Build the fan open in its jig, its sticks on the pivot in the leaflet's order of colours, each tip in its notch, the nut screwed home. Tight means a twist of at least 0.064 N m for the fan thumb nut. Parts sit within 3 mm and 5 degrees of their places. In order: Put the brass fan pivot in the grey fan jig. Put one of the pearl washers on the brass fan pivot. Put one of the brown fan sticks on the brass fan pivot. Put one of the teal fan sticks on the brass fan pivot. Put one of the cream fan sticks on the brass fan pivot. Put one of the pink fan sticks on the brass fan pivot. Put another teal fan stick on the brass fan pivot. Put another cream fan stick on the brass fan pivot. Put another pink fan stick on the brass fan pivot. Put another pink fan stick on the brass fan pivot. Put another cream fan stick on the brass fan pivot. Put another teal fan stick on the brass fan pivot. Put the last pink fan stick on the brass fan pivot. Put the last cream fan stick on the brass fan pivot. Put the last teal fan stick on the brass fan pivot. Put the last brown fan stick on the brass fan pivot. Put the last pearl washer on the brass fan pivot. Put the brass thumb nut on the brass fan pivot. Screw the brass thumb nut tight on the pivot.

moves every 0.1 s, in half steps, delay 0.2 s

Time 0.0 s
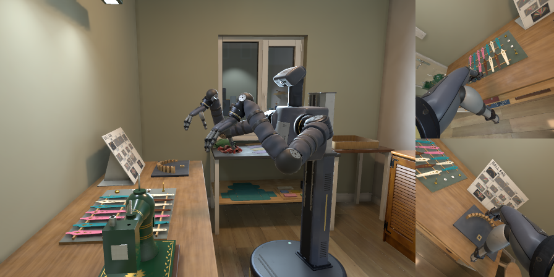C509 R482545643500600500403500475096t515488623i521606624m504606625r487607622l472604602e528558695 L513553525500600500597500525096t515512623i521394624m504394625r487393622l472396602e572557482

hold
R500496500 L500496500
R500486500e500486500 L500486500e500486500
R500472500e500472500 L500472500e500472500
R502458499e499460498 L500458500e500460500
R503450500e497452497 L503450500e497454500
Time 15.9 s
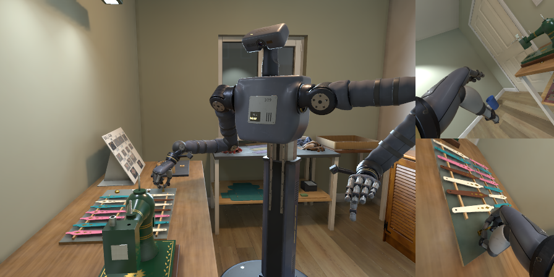C509 R444608555492599491433488427000t517536606i519553608m506543574r490540566l479539560e531564619 L598576422457570443542572556096t515512623i521394624m504394625r487393622l472396602e671495446

Ri500496498m500500497r500500497l501501498
R500494500m500500497l501500498
R500484500t500505498i500496498m500500497r500500497l500500498
R501464502m500500497r500501497l500500498
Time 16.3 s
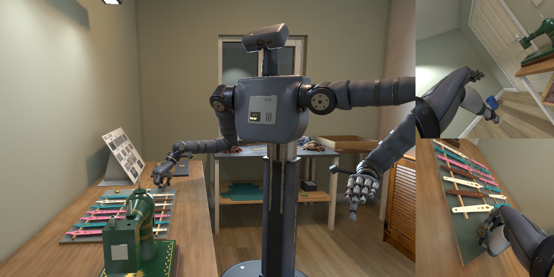C509 R444608555492599491433488427000t518537606i520552608m506544570r490540562l479540556e531564619 L598576422457570443542572556096t515512623i521394624m504394625r487393622l472396602e671495446

R501444504
R501434520t501505498m500500497r500501497l500501498
R504440549503500497500
R507458577505498496500
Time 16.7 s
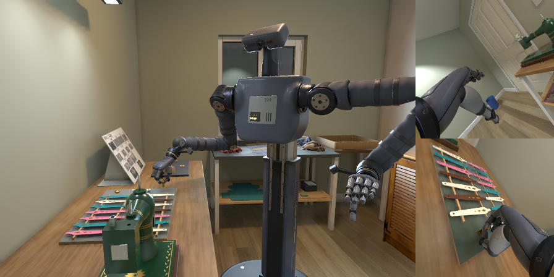C509 R444601556492599491433488427000t517537606i519552608m506544567r490541559l479540554e530563621 L598576422457570443542572556096t515512623i521394624m504394625r487393622l472396602e671495446

R509480594503498495500m500501498r500501499l500501498e535462526
R511496603503500495500e544480505
R512502605506500495500e539474512
R509500604506498495500r500501499e528462521
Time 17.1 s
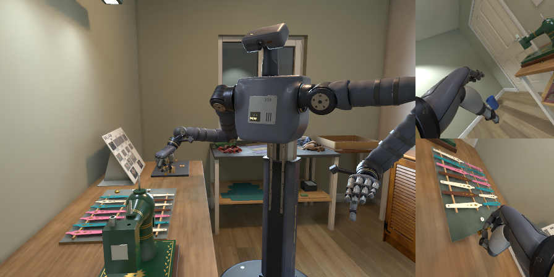C509 R446591571494600493433491426000t517538606i519552608m506544564r490541557l478541552e533554628 L598576422457570443542572556096t515512623i521394624m504394625r487393622l472396602e671495446

R508500606506498495500e521466519
R511502606506500495500e518490500
R511502606506500495500e512512487
R511500603505500496500e503516487
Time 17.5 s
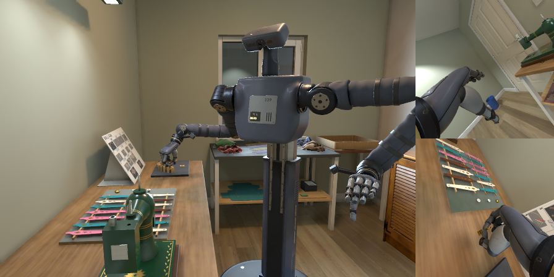C509 R448591594498600497433496426000t517538606i519552608m506545563r490543556l478542551e540547631 L598576422457570443542572556096t515512623i521394624m504394625r487393622l472396602e671495446

R511500603506498495500e492516491
R509500604506498495500e486508499
R509500604506500495500e478506502
R509500604506500495500e475500508
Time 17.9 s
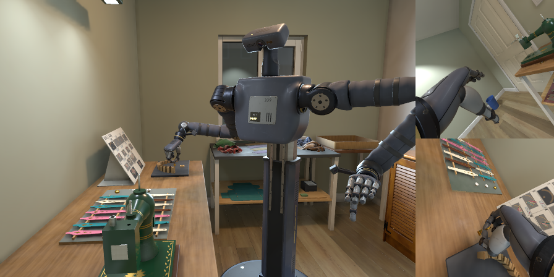C509 R451591617501600501434501425000t517538606i519552608m506545563r490543556l478542551e542550629 L599576422457570443542572556096t515512623i521394624m504394625r487393622l472396602e671495446

R509500604506498495500e468502509
R509500604508498494500e466492515
R511502603508500494500
R510508599506500495500
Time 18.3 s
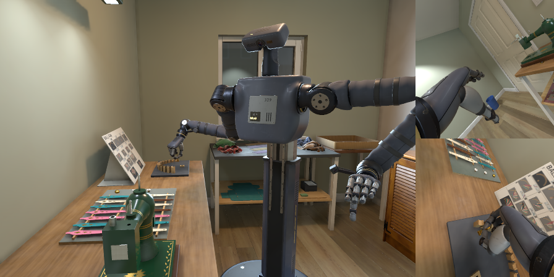C509 R453591640504600504434506425000t517538606i519552608m506545563r490543556l478542551e537551630 L598576422457570443542572556096t515512623i521394624m504394625r487393622l472396602e671495446

R508522587506500495500e463488515
R505538561e462508501
R502552530e474516493
R501550510e486514493
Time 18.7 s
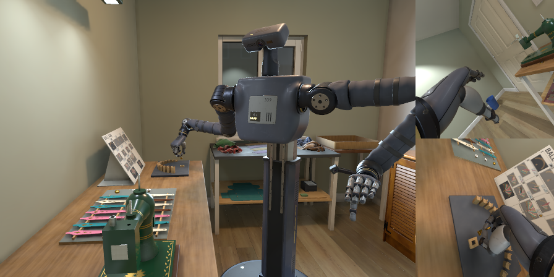C509 R456594661508599508435511425000t517538606i519552608m506545563r490543556l478542551e529547634 L599576422457570443542572556096t515512623i521394624m504394625r487393622l472396602e671495446

R501536502502498499500e492512494
R500520500
R500508500
hold
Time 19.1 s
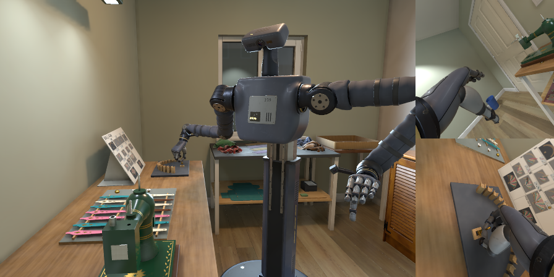C509 R456603665509599509435512425000t517538606i519552608m506545563r490543556l478542551e525550633 L598576422457570443542572556096t515512623i521394624m504394625r487393622l472396602e671495446

hold
hold
R500500500501504502500
R500500500503506500500
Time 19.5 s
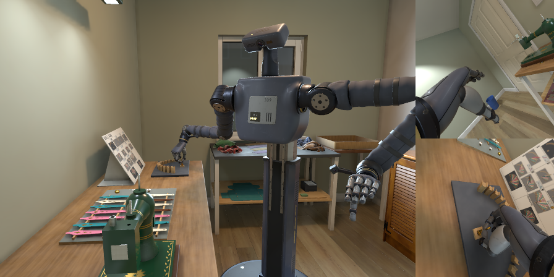C509 R456604666509599509436513425000t517538606i519552608m506545563r490543556l478542551e525550633 L598576422457570443542572556096t515512623i521394624m504394625r487393622l472396602e671495446

R500500500503510500500
R497500500504512502500
R500500500504514502500
R500500500503512500500
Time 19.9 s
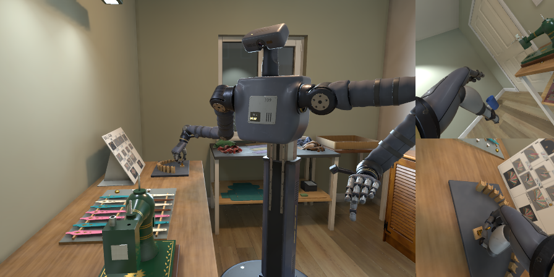C509 R456604666509599510431514429000t517538606i519552608m506545563r490543556l478542551e526551632 L598576422457570443542572556096t515512623i521394624m504394625r487393622l472396602e671495446

R500500500503510500500
R499502498503508500500
R500504500
hold
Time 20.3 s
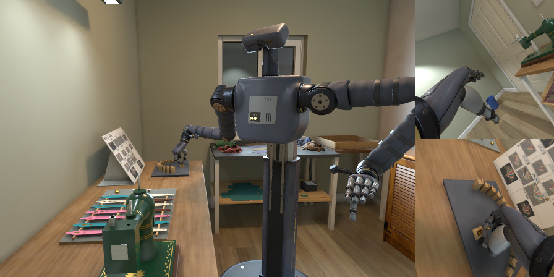C509 R456605666509599512425515435000t517538606i519552608m506545563r490543556l478542551e528552631 L598576422457570443542572556096t515512623i521394624m504394625r487393622l472396602e671495446

R500502500
hold
R499502498
hold
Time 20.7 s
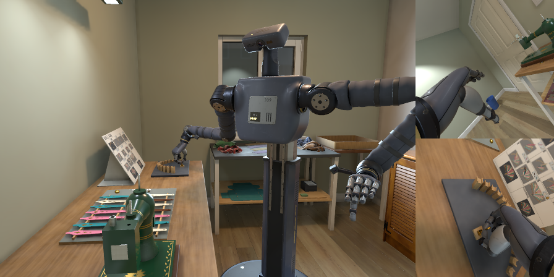C509 R456605666510599512425515436000t517538606i519552608m506545563r490543556l478542551e529553630 L598576422457570443542572556096t515512623i521394624m504394625r487393622l472396602e671495446

R499500498
R497500497
hold
hold
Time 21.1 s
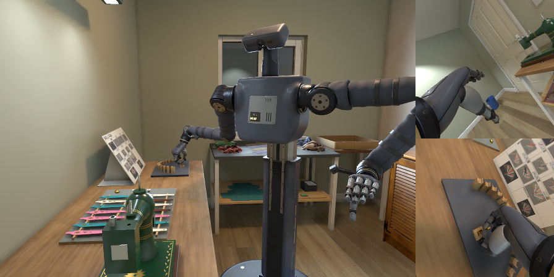C509 R456605665510599512425515436000t517538606i519552608m506545563r490543556l478542551e529553630 L598576422457570443542572556096t515512623i521394624m504394625r487393622l472396602e671495446

R500502500
hold
R500502500497500503500
R500502500495500504500
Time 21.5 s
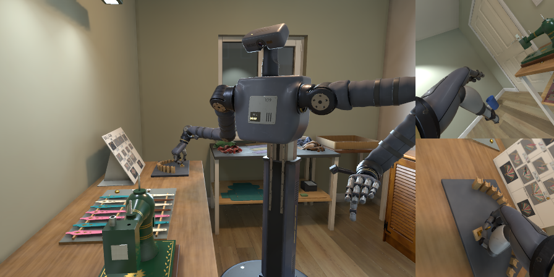C509 R455606665510599512425515436000t517537606i519552608m506545563r490543556l478542551e529553630 L598576422457570443542572556096t515512623i521394624m504394625r487393622l472396602e671495446

R501502502492500506500
R503502503488500510500
R503502503486500512500
R501500504489500512500
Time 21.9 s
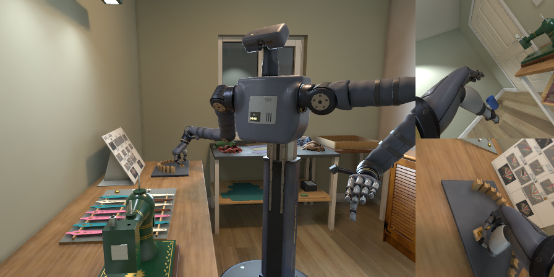C509 R456606665506600508424509435000t517537606i519552608m506545563r490543556l478542551e528553630 L599576422457570443542572556096t515512623i521394624m504394625r487393622l472396602e671495446

R503500503489500512500
R503502503488500510500
R503502503489500509500
R501502502492500506500
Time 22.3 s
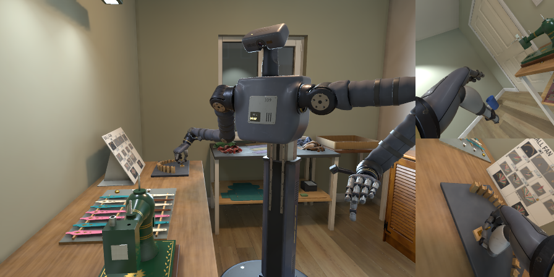C509 R456606666497600498424496435000t517537606i519552608m506545563r490543556l478542551e528554629 L598576422457570443542572556096t515512623i521394624m504394625r487393622l472396602e671495446

R501504502
R501506502
R500506500
hold
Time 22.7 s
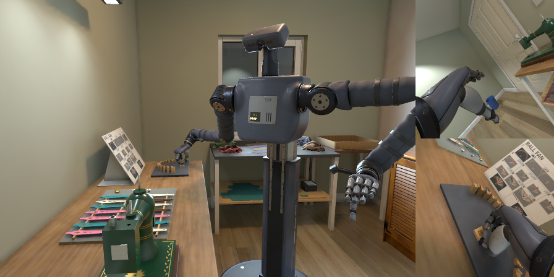C509 R456607666493600493424490435000t517538606i519552608m506545563r490543556l478542551e526554629 L598576422457570443542572556096t515512623i521394624m504394625r487393622l472396602e671495446

hold
Rt501504499
Rt500501499i500499499
Rt500499500i500501500
Rt500498500i500502500
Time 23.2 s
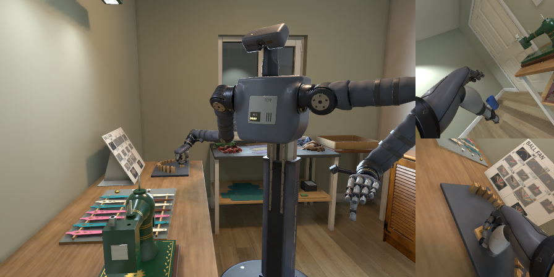C509 R456607666493600494424490435000t517538606i519552608m506545563r490543556l478542551e526554629 L599576422457570443542572556096t515512623i521394624m504394625r487393622l472396602e671495446

Rt500496500i499503500
Rt500496500i499504500
Rt499488500i498514500m500500502r500500503l501499504
Rt500491500m500498507r500499504l500499503
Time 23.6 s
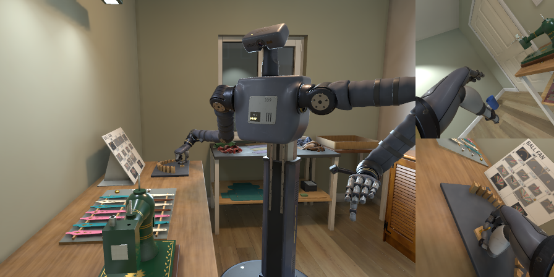C509 R456607666493600494424490435000t517534606i519555608m506545563r490543556l478542551e526554629 L598576422457570443542572556096t515512623i521394624m504394625r487393622l472396602e671495446

Rt500495500m500498508r500498507l501498506
Rm500499507r500499504l500499503
Rm500501505r500501503
Rr500500502l500500502
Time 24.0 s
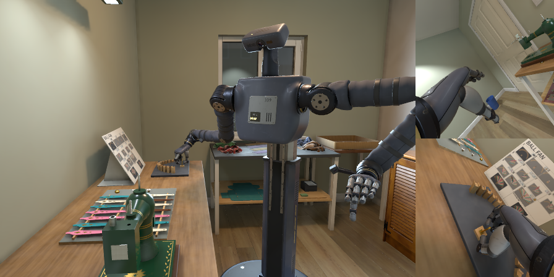C509 R456607666493600494424490435015t517525606i517568608m506543570r490541562l478540556e526554629 L598576422457570443542572556096t515512623i521394624m504394625r487393622l472396602e671495446

R500498500
R500488500
R500476500r500499502l501500502
R500456497
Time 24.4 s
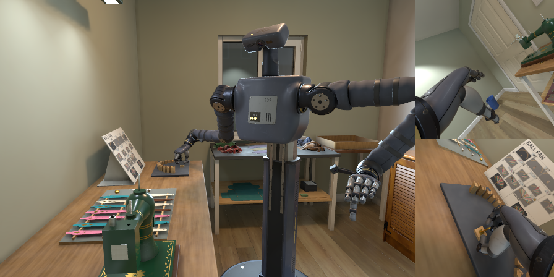C509 R456607666493600494424490435015t517526606i517568608m506544574r490541564l478539558e526554629 L598576422457570443542572556096t515512623i521394624m504394625r487393622l472396602e671495446

R497440490
R482452457500502500500
R468476422500504497500
R460492403
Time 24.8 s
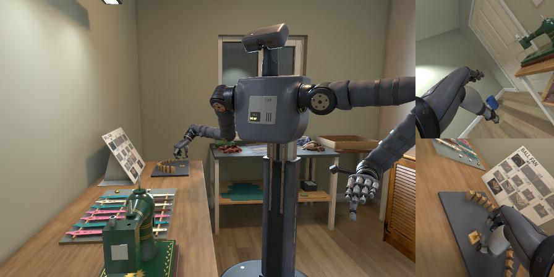C509 R455597664493600494424491435015t517526606i517568608m506544574r490540566l479539560e529553630 L598576422457570443542572556096t515512623i521394624m504394625r487393622l472396602e671495446

R459498401502502499500
R459500401502504499500
R459498401
R459498401500504500500e489530468
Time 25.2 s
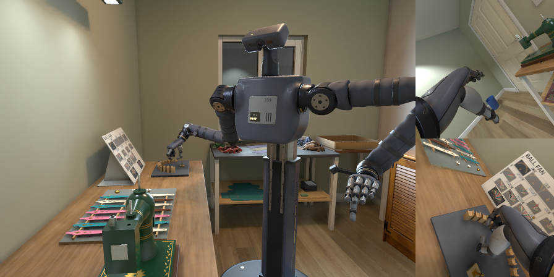C509 R447595644495600496423493437015t517526606i517568608m506544574r490540566l479539560e532559624 L598576422457570443542572556096t515512623i521394624m504394625r487393622l472396602e671495446

R459500401502504499500e484530469
R459500401e481526471
R460498400499502498500e475524474
R459498401500504497500
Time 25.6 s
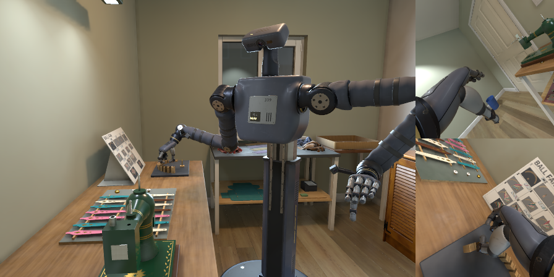C509 R438595622496600497421495439015t517526606i517568608m506544574r490540566l479539560e530565618 L598576422457570443542572556096t515512623i521394624m504394625r487393622l472396602e671495446

R459498401502504499500
R459498401
R460498403502504499500
R460498403e454522463
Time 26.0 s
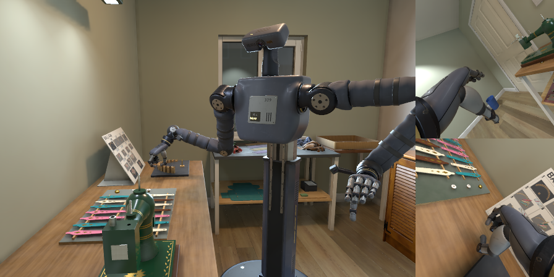C509 R429594600497600498419496441015t517526606i517568608m506544574r490540566l479539560e524570613 L598576422457570443542572556096t515512623i521394624m504394625r487393622l472396602e671495446

R460500400502504499500
R460500400
R459498401502502499500
R460498403500504497500
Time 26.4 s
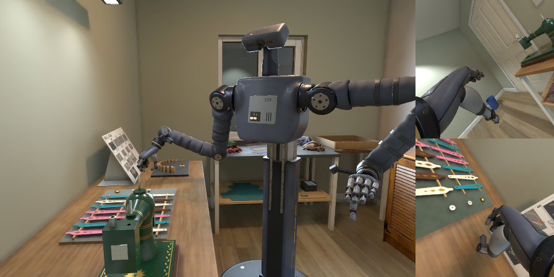C509 R420594579498600499418498443015t517526606i517568608m506544574r490540566l479539560e514574605 L598576422457570443542572556096t515512623i521394624m504394625r487393622l472396602e671495446

R461504407
R471522425500502500500
R480540449
R491540474
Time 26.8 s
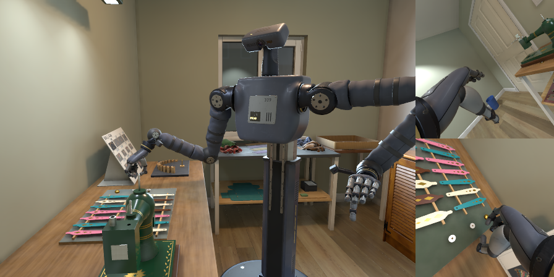C509 R412595558500600500416500445015t517526606i517568608m506544574r490540566l479539560e502577596 L598576422457570443542572556096t515512623i521394624m504394625r487393622l472396602e671495446

R496530493500500500500e508508485
R500516500
hold
hold
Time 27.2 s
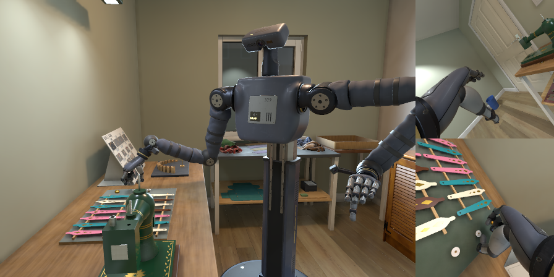C509 R410602553500600500416500445015t517526606i517568608m506544574r490540566l479539560e501578591 L598576422457570443542572556096t515512623i521394624m504394625r487393622l472396602e671495446

hold
R501508502
R501518502
R500528500
R500532500
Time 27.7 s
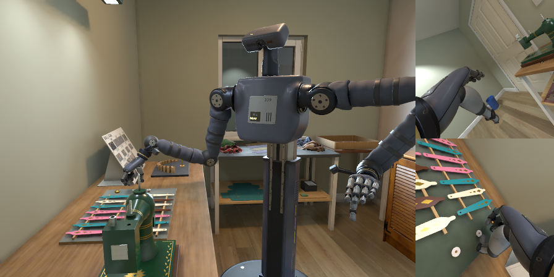C509 R410603553500600500416500446015t517526606i517568608m506544574r490540566l479539560e501579591 L598576422457570443542572556096t515512623i521394624m504394625r487393622l472396602e671495446

R500526500
R500514500
R500506500
hold
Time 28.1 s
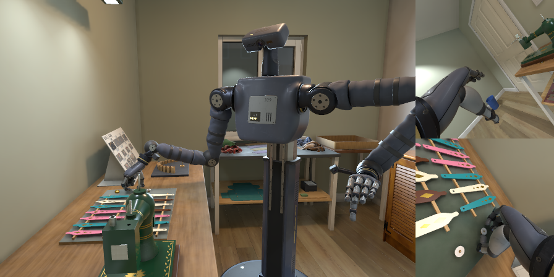C509 R410609553500600500416500445015t517526606i517568608m506544574r490540566l479539560e503579590 L598576422457570443542572556096t515512623i521394624m504394625r487393622l472396602e671495446

hold
hold
Rt501505500i501495499
hold
Rt500504500i500495500
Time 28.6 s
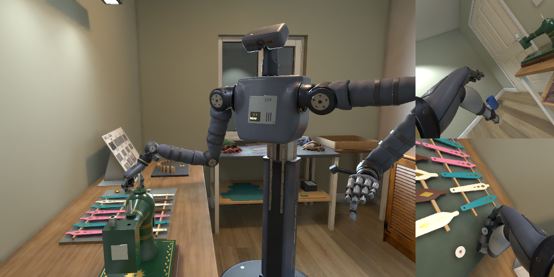C509 R410610553500600500416500446015t517526606i517568608m506544574r490540566l479539560e503579590 L598576422457570443542572556096t515512623i521394624m504394625r487393622l472396602e671495446

Rt500502500i501495500
hold
Rt500502500i501495500
Rt500503500i500495500
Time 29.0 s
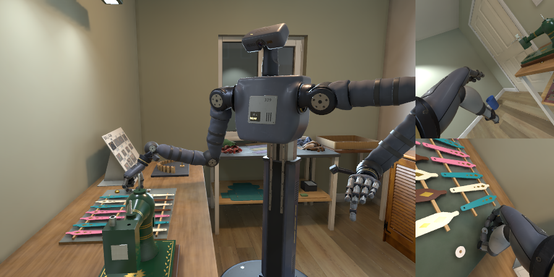C509 R410610553500600500416500446006t518531606i518561608m506544574r490540566l479539560e503579590 L598576422457570443542572556096t515512623i521394624m504394625r487393622l472396602e671495446

Rt500501500i499500500
Rt500501499i500498499m500500499r500500499l500500499
Rt501502498i501497498m500500497r500500497l500500497
hold
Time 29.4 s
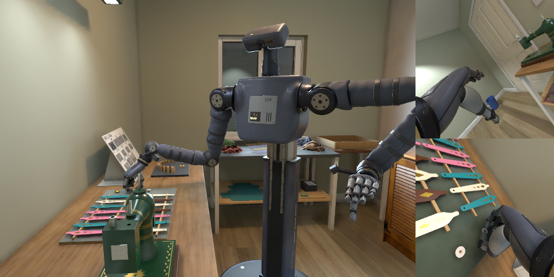C509 R410610553500600500416500446004t518532607i518559608m506544574r490540566l479539560e503579590 L599576422457570443542572556096t515512623i521394624m504394625r487393622l472396602e671495446

Rt500504498i501495498m500500497r500500497l501500497
Rm500500497r500500497l501500498
Rm500500497r500500497l500500498
R500498500m500500497r500500497l500500498
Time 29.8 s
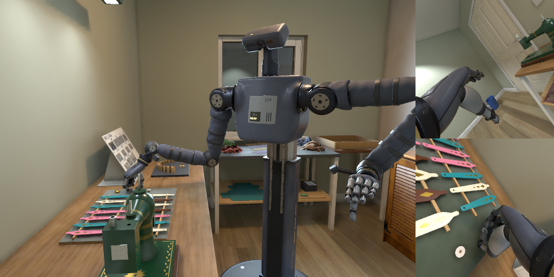C509 R410610553500600500416500446004t518532606i519559608m506544570r490540562l479539556e503579590 L598576422457570443542572556096t515512623i521394624m504394625r487393622l472396602e671495446

R500492500
R500482500m500500497r500501498l500501498
R500472500t499501499i500496498
R502456509m500501500r499502500l500501500
